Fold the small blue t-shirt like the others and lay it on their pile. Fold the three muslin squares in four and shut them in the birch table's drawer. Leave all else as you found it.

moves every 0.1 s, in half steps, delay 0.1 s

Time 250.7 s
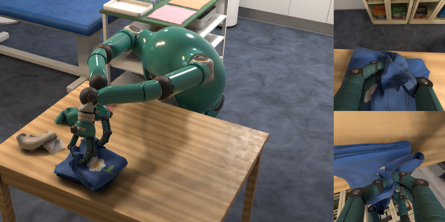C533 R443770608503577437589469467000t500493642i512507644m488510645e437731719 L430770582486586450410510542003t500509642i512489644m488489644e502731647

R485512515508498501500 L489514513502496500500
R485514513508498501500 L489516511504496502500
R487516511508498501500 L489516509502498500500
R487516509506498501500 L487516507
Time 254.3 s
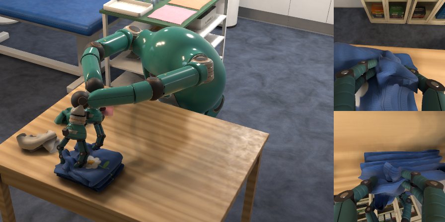C533 R432779615492580441591482464051t500466646i512533646m488534647e428731724 L420778588484584449409508540054t500535645i512467647m488462646e496735652

R496500502498500502500t500495500i500505500m500505500 L494500503500500504500t500505500i500495500m500494500
R494500503498500504500 L494500504
R494500503498502504500t500495500i500505500m500505500 L496500502498502504500t500505500i500495500m500495500
R496500502498502504500 L496500500498502504500t500503500
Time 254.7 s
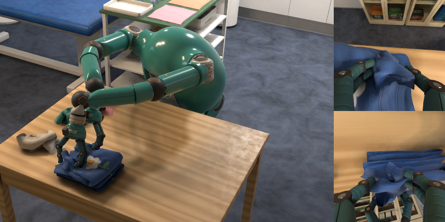C533 R431779616489579440592484463061t500461646i512538646m488539647e426730725 L419778589482584448409506541064t500540645i512462647m488456646e497735651

R494500503t500495500i500505500m500505500 L496500500500500504500t500505500i500495500m500496500
R496500502498500504500 L494498503500500504500
R494500503t500495500i500505500m500505500 L494498504500502504500t500505500i500495500m500495500
R494498503498502504500 L496498502500502504500
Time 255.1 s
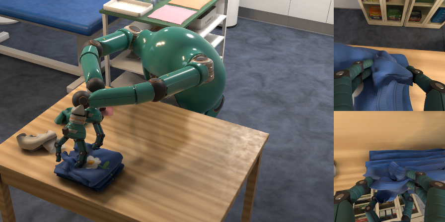C533 R430779616487578439592487463071t500456646i512543646m488543647e425729725 L418777589480583448409503541073t500545645i512457647m488452646e498735650

Rt500495500i500505500m500505500 L496498502501502506500t500505500i500495500m500495500
R496498502498502504500 L496496502m500497500
Rt500497500i500504500m500503500 L496496502500500504500t500503500i500496500m500497500
R496498502m500502500
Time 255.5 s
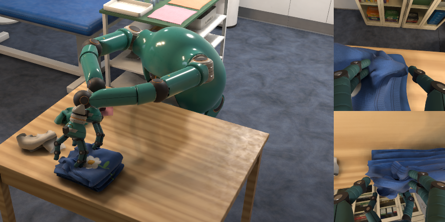C533 R429778617483577438592489462081t500450646i512548647m488548647e425728726 L417777590477582448409501542083t500550645i512452647m488448646e500735649

R498498500500500502500 L498498500500502502500t500501500m500499500
Lm500502500
R500500500 Lm500503500
Lm500504500
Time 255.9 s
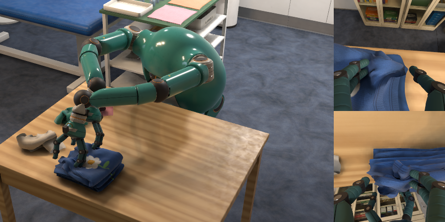C533 R428778617483577438592490462083t500449646i512550647m488550647e425728726 L417776590475582449410499543085t500551645i512450647m488447646e500735648

hold
hold
R502492500i500499500m500499500 L500492500t500499500i500501500m500503501
R502484500t500502500i500497500m500497500 L502484500498500502500t500493500i500506500m500507501
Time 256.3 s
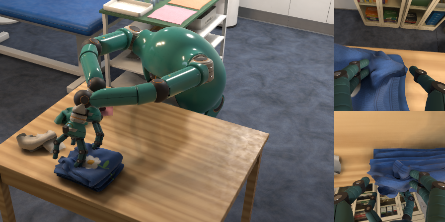C533 R428778617483577438592490462083t500450646i512550647m488550647e425728726 L417776590475582449410499543084t500551645i512450647m488450646e500735648

R504476500t500507500i500495500m500496500 L504476498t500498500i500502500m500503500
R508472499500500498500t500503500i500497500m500497500 L508474495498498502500t500489500i500509500m500509500
R512474499501500494500t500503500i500495500m500495500 L508476495496500504500t500501500i500503500m500503500
R514480499503500492500t500505500i500491500m500491500 L507480491494502503500t500496500i500508500m500508500
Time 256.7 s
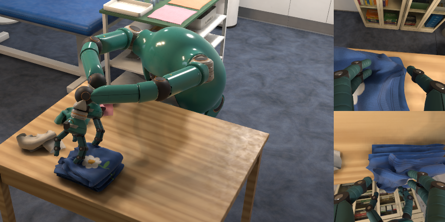C533 R430772617484577438591488462075t500454646i512545646m488545647e426725726 L418771589473580447410498543069t500543646i512457647m488457647e503732647

R518484498505498486500t500509500i500488500m500488500 L506486481494502503500t500491500i500510500m500510500
R520488498504498482500t500509500i500488500m500488500 L504488476492504503500t500492499i500505499m500505499
R516494499505498484500t500511500i500489500m500489500 L504492474492504501500t500499500i500502500m500502500
R514496499503500490500t500505500i500495500m500495500 L502496480494502501500t500495500i500505500m500505500
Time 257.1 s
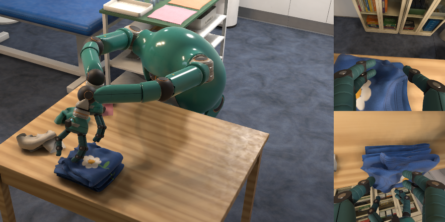C533 R434769617494580441590479462050t500464646i512532647m488532647e428726725 L419768584471577443411499545056t500537645i512464646m488464646e505731646

R508498499501500494500t500505500i500496500m500496500 L501500490
Rt500505499i500497499m500496499 L502500496i500505500m500505500
Rt500513497i500490498m500490498 Lt500495500i500505500m500505500
Rt500504499i500498499m500497499 Lt500489498i500508499m500508499
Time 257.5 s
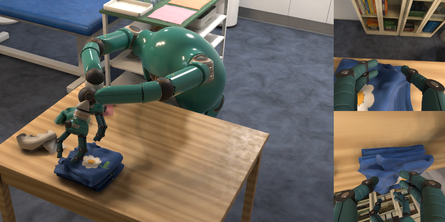C533 R435769617496581441590477462036t500473645i512526646m488526646e428726724 L419768583471577443411500545045t500532646i512469647m488470647e505732646

Rt500498501i500502501m500502501 Lt500497500i500503500m500502500
Lt500491498i500508499m500508499
Lt500503501i500499500m500498500
R498500498
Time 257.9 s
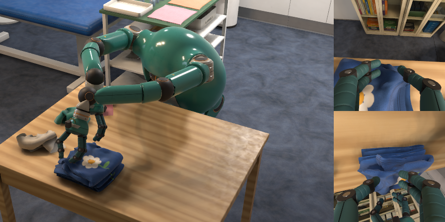C533 R435769617496581441590477462039t500471646i512527647m488527647e428726724 L419768583471577443411500545031t500524644i512476646m488476646e505732646

Rm500501500
hold
hold
hold
R500500500500504500500t500498500i500502500m500502500 L506500497t500499500m500501500
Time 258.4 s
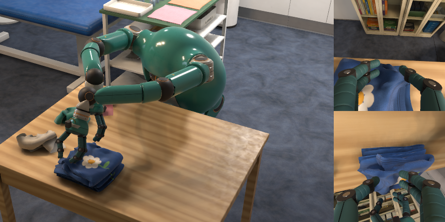C533 R435769616496581441590477462040t500471646i512528647m488528647e428727724 L419768583471577443411500545039t500529646i512473646m488472646e505732646

R500500498502508500500t500496500i500504500m500504500 L511498493502500500500t500498500i500502500m500503500
R500500496502512502500i500504500 L519496488504500500500t500493498i500504499m500504499
R499500494500514502500t500497500i500503500m500503500 L523496488506502499500t500497500i500502500m500502500
R499502494500516500500t500496500i500504500m500504500 L527496486506502499500t500495499i500503500m500503500
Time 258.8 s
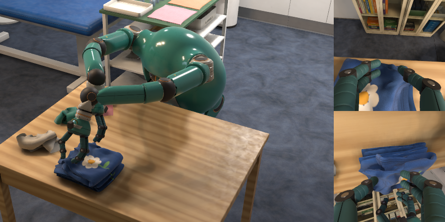C533 R434769616491581443586478455047t500467646i512531647m488531647e431726723 L423767581471578445411499545032t500524645i512475646m488475646e508731644

R501502494502518500500i500504500 L525496486t500488496i500509498m500510498
R501502494502518502500t500495500i500506500m500506500 L525498486504500500500t500501500i500500501m500501500
R502504496500518502500i500504500m500504500 L527498486506502499500t500494499i500505499m500505499
R500506496500518500500t500494500i500506500m500506500 L527498486506502501500t500503502i500500501m500500501
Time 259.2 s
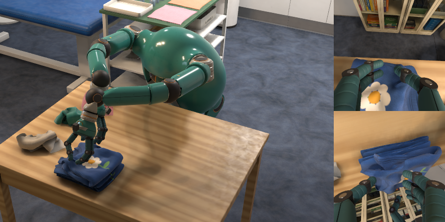C533 R434770615484582445581479445056t500463646i512536647m488536647e436726721 L428767579470580447411498546023t500519644i512479646m488479645e511731642

R502506496502516500500t500496500i500503500m500503500 L525500486506500501500t500497500i500503499m500502500
R504506496502514500500t500495500i500505500m500505500 L525500486506500499500t500489496i500510497m500510497
R504506498500512500500i500504500 L527500486506502499500t500498501i500503501m500503501
R502508498t500497500m500503500 L529502485506502499500i500501502m500501502
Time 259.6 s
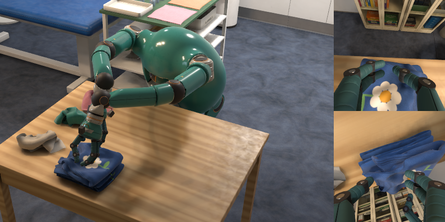C533 R435772614478582448573479435067t500457646i512542647m488542647e442727718 L434766575470582452412495547009t500512642i512486644m488486644e516731639

R502512498498500502500t500498500i500502500m500502500 L531504483506500499500t500500501i500500501m500500501
R504518498 L531506483506500499500t500487494i500510496m500510496
R504518500498498500500t500499500i500502500m500502500 L531508483506500499500t500499501i500502500m500502500
R506518497t500499500 L527512486508502499500t500497499i500504499m500504499
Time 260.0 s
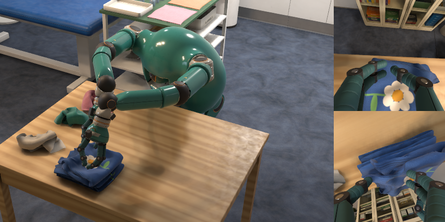C533 R436775613477582447573479436071t500455646i512543647m488543647e441728718 L441768572470584456412493547001t500508642i512490644m488490644e521731637

R504516498i500501500m500501500 L523514488506502497500t500505504i500498503m500498503
R508514495498498500500 L513516493506500497500t500499500i500501500m500501500
R511510493 L507518493t500489496i500509497m500508497
R515508491500498500500t500508500i500494500m500494500 L506524496504500500500t500498499i500503499m500503499
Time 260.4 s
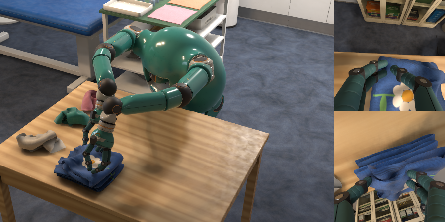C533 R437778613478581446574478437072t500455646i512544647m488544647e441730718 L444771570470586459412492547000t500507643i512491645m488491645e521733637

R521508488500498502500t500517498i500487499m500487499 L506530497t500492497i500507498m500507498
R521506488500498502500t500527495i500480497m500480497 L504526498t500508504i500495503m500496503
R517504491i500483497m500483497 L500520500i500495502
Rt500511498i500488499m500489499 L500512502t500507503m500495502
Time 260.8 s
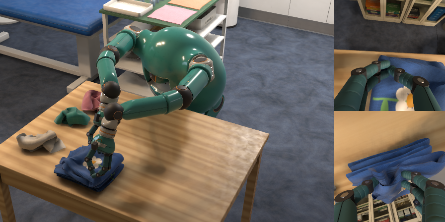C533 R441779610478581446575479437030t500479642i512527644m488526645e447732716 L445776570470587460412491547001t500509645i512491646m488492646e523735636

Rt500503501m500494500 Lm500496502
Rt500499502i500497501m500498501 Lm500496501
L500502498m500495501
Rt500498501m500500501
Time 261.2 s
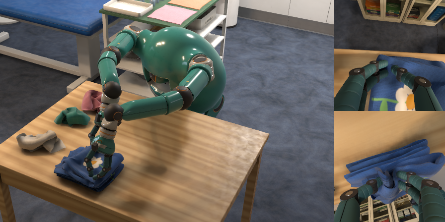C533 R442779610478581446575479437025t500480643i512523645m488522645e447732716 L445777570470587460412491547005t500512645i512489646m488491646e523736636

Rt500498501i500499501 Lm500495502
Rm500500501
hold
R500502498t500499501i500499500 Lm500496502
Lm500496502
Rt500498501i500501500m500501500
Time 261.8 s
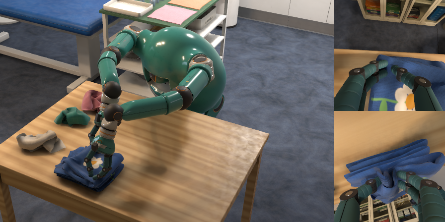C533 R442779610478581446575479437028t500477645i512523646m488522646e448732716 L445777570470587460412491547006t500512646i512489646m488489647e523736636

R500504500498500496500t500494500i500506500m500506500
R500506500493500493500i500505500m500505500 L500504500
R498506500491500491500t500495500i500505500m500505500 L500506500
R500506500491500491500t500504499i500498500m500497499 L500506498m500496501
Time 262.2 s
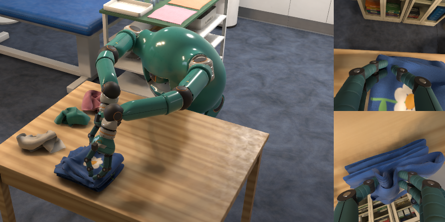C533 R441779610481580442574473438037t500472645i512526646m488527647e442732717 L445777570470587460412491547006t500512646i512489646m488489647e523736636

R500506502493500491500t500514497i500491499m500489498 L500506498
R502508500495500492500t500524492i500482495m500481495
R500504500t500524490i500480494m500480494
R500502500t500513495i500486496m500487496
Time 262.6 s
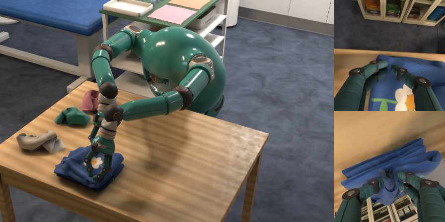C533 R442780610485578439572467439011t500489641i512517644m488516644e438731719 L445777570470587460412492547006t500512646i512489646m488489646e523736636

Rt500504500i500493499m500493499
Rt500501501i500496500m500496500 Lm500495502
Rt500500501i500497500m500497500
Rt500500501i500498501m500498500
Rt500499501i500499501m500498500 L500506498
Rm500499500
hold
Rt500499500i500499500m500499500
R498502500500502502500t500497501i500501500m500501500
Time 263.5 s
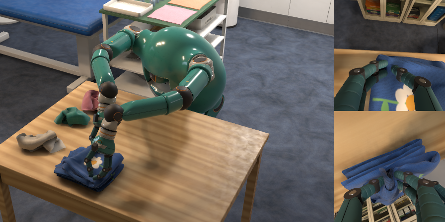C533 R442780610485578439572467439016t500484644i512517646m488517646e438731719 L445777570470587460412491547006t500512646i512489646m488489646e523736636

R496502500t500493501i500505500m500505500
R494504501502500502500t500496501i500503501m500504500
R494504501502496504500t500492500i500507500m500507500
R492504503502494504500i500505501m500503500
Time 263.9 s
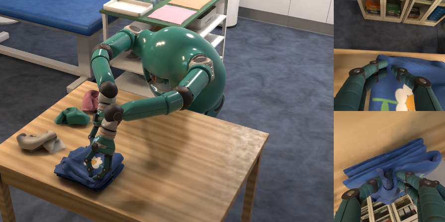C533 R441779611484578440573468440025t500479645i512521646m488522647e437731719 L445777570470587460412491547006t500512646i512489646m488489646e523736636

R490504503500492504500t500489500i500508500m500505500
R492506503500492504500t500491501i500506501m500503500 Lm500495503
R492506501502492504500t500489501i500508500m500505500
R492506501502494504500t500489501i500507500m500504500
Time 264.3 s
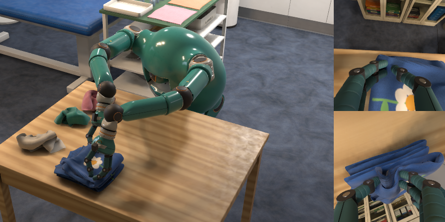C533 R440779612486578439577470444038t500473644i512529647m488527647e435731720 L445777570470587460412491547006t500512646i512489646m488489647e523736636

R490508501502494502500t500487501i500508500m500504500
R490508503502496502500t500487501i500506500m500504500
R490508503502496502500t500486501i500506500m500504500
R490510501502496504500t500485501i500505500m500505500 Lm500495501
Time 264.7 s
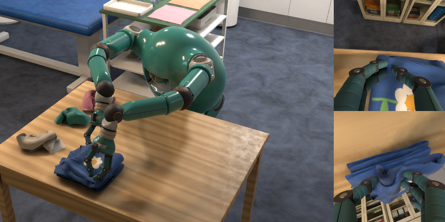C533 R439779612486578439580472447051t500467644i512537647m488532647e434731721 L445777570470587460412491547006t500512646i512489646m488489647e523736636

R490510501502496504500t500485501i500501500
R490510501504496502500t500485501i500499500m500504500
Ri500498500
R494512501502498500500
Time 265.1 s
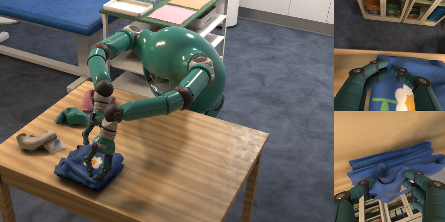C533 R438779612487579440582475449059t500461645i512538647m488536647e434731721 L445777570470587460412491547006t500512646i512489646m488489647e523736636

Rt500498501i500498500m500497500
R492512501t500507500i500494499m500493499
Rt500514498i500490498m500488498
Rt500512498i500490498m500490498
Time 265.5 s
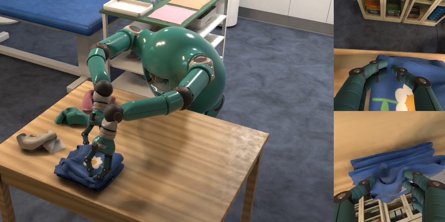C533 R437780613486579440582475449047t500468644i512533646m488530646e434731721 L445777570470587460412492547006t500512646i512489646m488489647e523736636

Rt500507500i500493500m500494500
Rt500502501
Rt500499501
Rt500499501
hold
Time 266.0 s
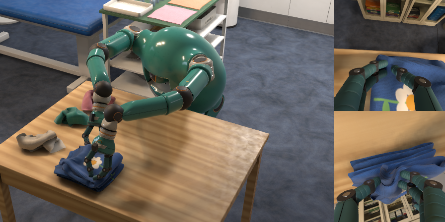C533 R437780612487579440582475449036t500474644i512530646m488524646e433731721 L445777570470587460412491547006t500512646i512489646m488489647e523736636

R498504500500500502500t500495501i500501500m500504501
R496504500502498502500t500492501i500503501m500508501 Lm500496502
R494504501502498502500t500485501i500510501m500515501
R494506501502498502500t500491501i500504500m500507500
R494506503502498504500t500484501i500511500m500511500
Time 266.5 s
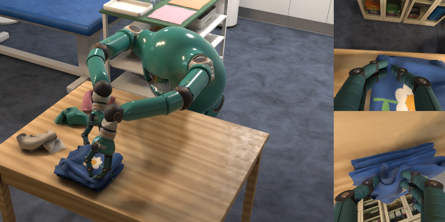C533 R437780613487579440583476450051t500467645i512535647m488534647e433731721 L445777570470587460412491547006t500512646i512489646m488489647e523736636

R494506503t500489501i500506500m500504500
R492506501502498502500t500483500i500511500m500508500
R492508501502496502500m500504500
R494508503502496502500t500484499i500510499m500507500
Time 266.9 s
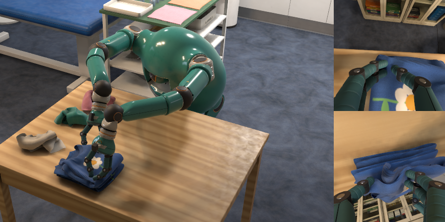C533 R436780613486579441585478451070t500456645i512544647m488542647e433731721 L445777570470587460412491547006t500512646i512489646m488489647e523736636

R492508503t500485499m500507500
R492508503502500500500t500487499i500503500 Lm500497501
R492508503502500500500t500488499i500502501m500506500
R492508503502498500500i500501500
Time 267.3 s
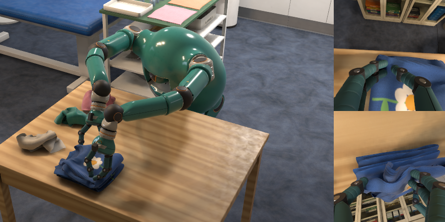C533 R435780614486579441586480452089t500444645i512551646m488549647e432731721 L445777570470587460412491547006t500512646i512489646m488489647e523736636

R490508503502498500500t500490499i500503500m500505500
R490508501t500493500
R490508501502500500500t500493499i500504500m500505499
R492508501t500496499 Lm500497501
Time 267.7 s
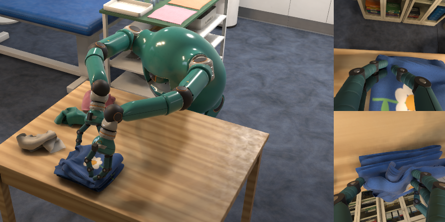C533 R434780614485580442587482453100t500437645i512554647m488554647e432731722 L445777570470587460412492547006t500512646i512489646m488489647e523736636

R492508501500498500500t500496499i500503500m500504500
R494502501500498500500t500501501i500502500m500502500
R494504501t500502501i500502500
Rt500502501
